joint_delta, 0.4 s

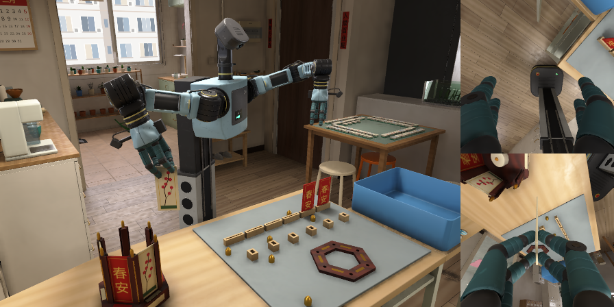R joints 76 137 -70 84 -58 94 20, 145 -654 306, 35 16 -92, -39 92 1, 0, tips 18 -7 130, 19 6 131, -19 6 130, -19 -8 130. L joints 108 41 -90 106 -73 97 -24, 430 129 291, 0 0 -100, 0 -100 0, 112, tips 19 66 131, 19 -66 131, -19 -66 131, -19 66 131. Torso joints 755. Base. Camera 606 -1351 620, -35 88 -32, 93 37 -1

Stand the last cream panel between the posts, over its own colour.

R447403521192466566361500t500511494i500481490m500484491r500517491 L501501501499501502499500 T499 B500500500
